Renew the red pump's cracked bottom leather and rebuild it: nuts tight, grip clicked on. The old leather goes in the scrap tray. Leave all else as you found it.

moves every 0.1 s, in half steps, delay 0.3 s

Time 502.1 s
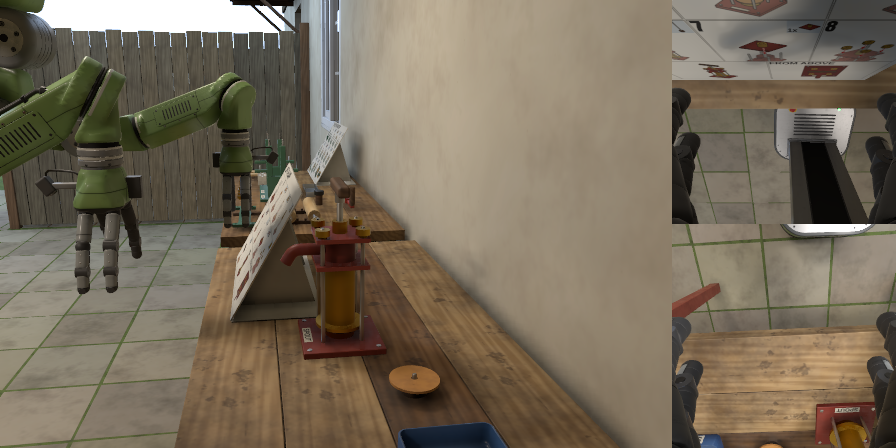C515 R414567440500600500489500599126t518426647i518574647m482574647r482426647e343532433 L444572540500600500511500401126t518574647i518426647m482426647r482574647e370527535

R498500500 L498498500
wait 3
R511494507498500496500t500501500i500499500m500499500r500501500 L490502505514512497500t500499500i500501500m500501500r500499500
R523490516495502492500t500507500i500494500m500494500r500506500 L481504512532526493500t500493500i500507500m500507500r500493500
R534484525493502489500t500512500i500488500m500488500r500512500 L476504520547538490500t500488500i500512500m500512500r500488500
R541482531493502485500t500511500i500489500m500489500r500511500 L474498526557544487500t500489500i500511500m500511500r500489500
R545478539495502482500t500508499i500490499m500490499r500510499 L481486534565546485500t500494501i500504501m500504501r500496501
R546474545497502482500t500506500i500489500m500489500r500511500 L489474537567544483500t500486502i500525502m500525502r500475502
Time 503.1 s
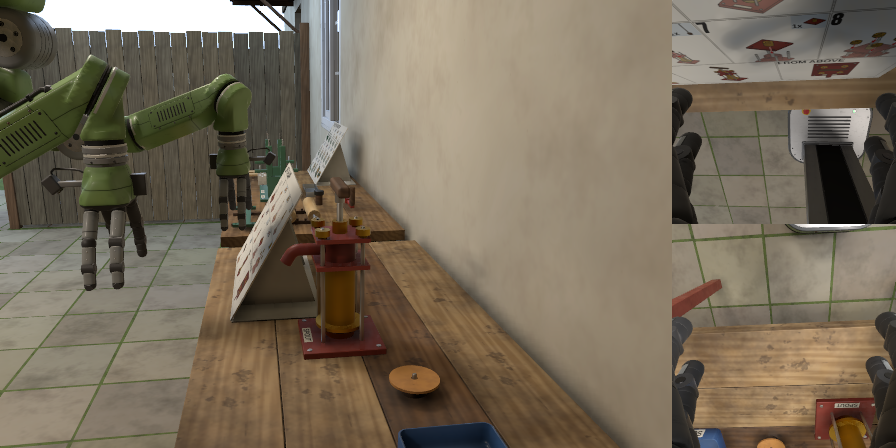C515 R418566442503600498490503599122t518431647i518569647m482569647r482431647e346534433 L442572543504599514499514401122t518569647i518431647m482431647r482569647e363529532

R544472549497504482500t500505500i500489500m500489500r500511500 L499460540569542480500t500502500i500503500m500503500r500497500
R542470551497504482500t500506500i500488500m500488500r500512500 L505450542571540480500t500503498i500498498m500498498r500502498
R538468551499504482500t500507500i500489500m500489500r500511500 L511438539572536476500t500502499i500500499m500500499r500500499
R534468553501502482500t500508500i500489500m500489500r500511500 L515428535572532474500t500499499i500495499m500495499r500505499
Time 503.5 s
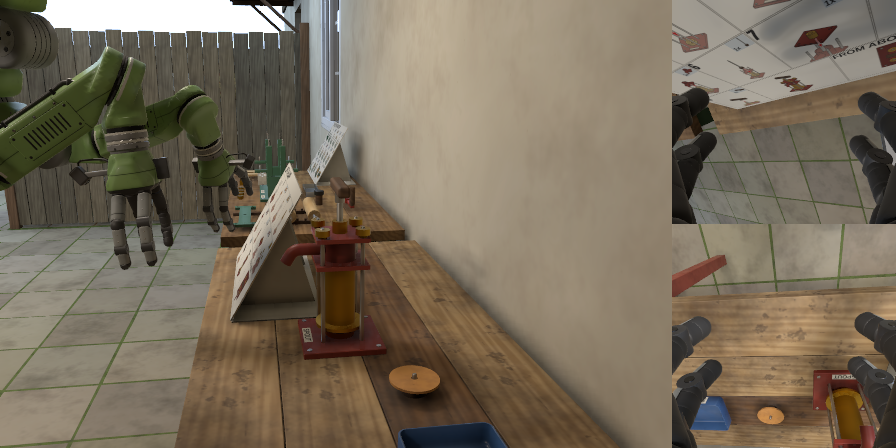C515 R428562450515599493492508599096t518443647i518555647m482555647r482445647e355536435 L440568551525582552474557422090t518555648i518449649m482449649r482551649e348534531

R531466556503502482500t500508500i500488500m500488500r500512500 L516418529572530472500
R527464556503502484500t500509500i500488500m500488500r500512500e526494522 L516410523572526470500i500495499m500495499r500505499
R523462556505502484500t500509500i500490500m500490500r500510500e524490522 L511404513572524470500
R521462559505504484500t500509500i500495500m500495500r500505500 L506402506572522470500
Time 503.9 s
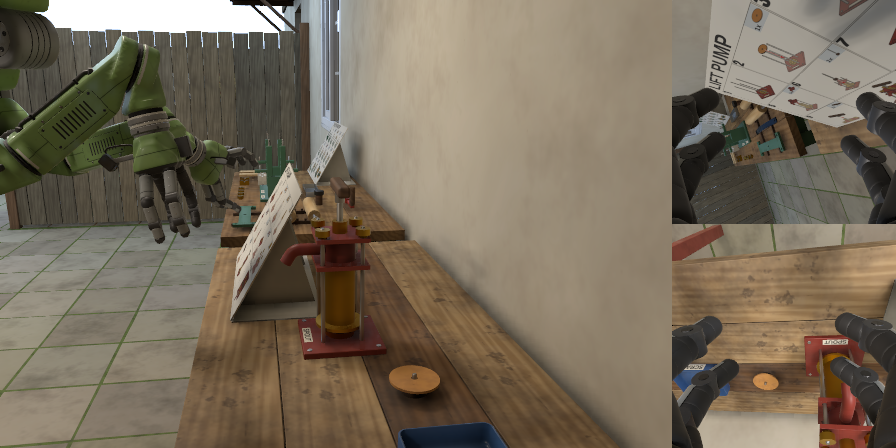C515 R436556460525596491496510599076t518450647i518543647m482543647r482457647e361537438 L443556558549548573471588462096t518558647i518446647m482446647r482554647e339537533

R519462557505504484500t500512500i500497500m500497500r500503500 L496404500572520472500
R515460557507502485500t500504499i500492498m500492498r500508498 L490404495574518472500
R511462557507502485500t500516496i500474492m500474492r500526492 L483418491578514476500
R508460556507502485500t500503500i500501500m500501500r500499500 L479434490581512482500
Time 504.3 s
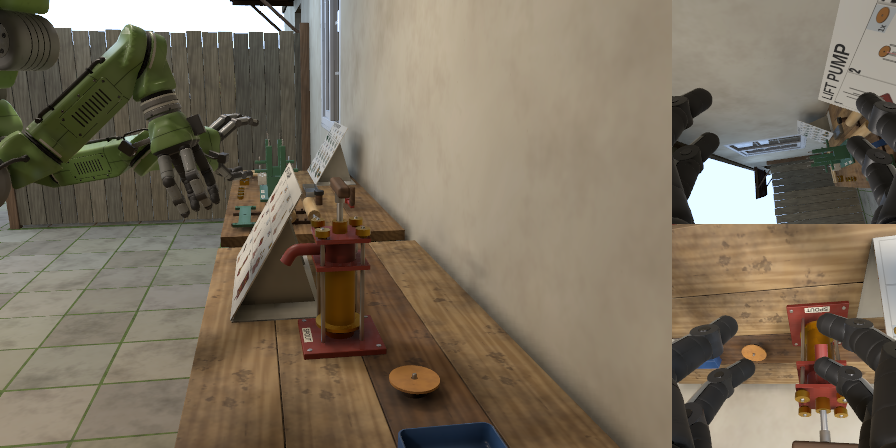C515 R441549472535593493499508600053t518461647i518531647m482531647r482469647e366535444 L446535562567498574487598514101t518559646i518441647m482441647r482559647e330541535

R506464550507502487500t500501501i500508502m500508502r500492502 L484464497579508490500
R503468542507502489500 L491492509574504498500
R501478532506500494500e501486512 L499514518559500505500
R500484522504500496500 L504520522541498509500
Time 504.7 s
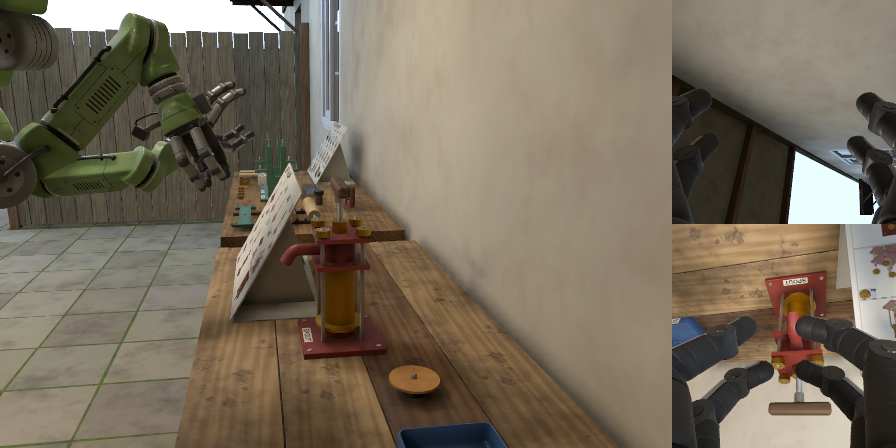C515 R445541484545589495502504600024t518475645i518516643m482516643r482484643e371534450 L444516559571452552506577563102t518559646i518441646m482441646r482559646e323545534

R499490510 L503514514523498506500
R498494502502500498500
L498498500
hold
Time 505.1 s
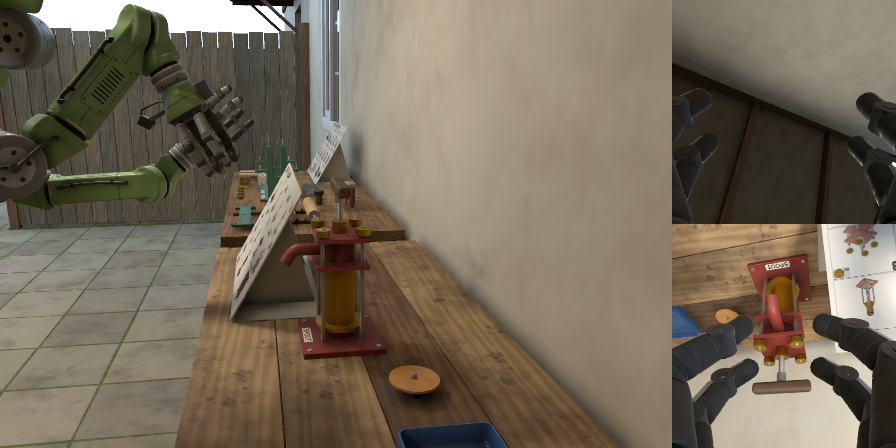C515 R446535492549587498503501600041t518471646i518528646m482528646r482471646e372531454 L443517562573437526505542590102t518559646i518441646m482441646r482559646e323550528

hold
R498500498
L496498498
L496496496
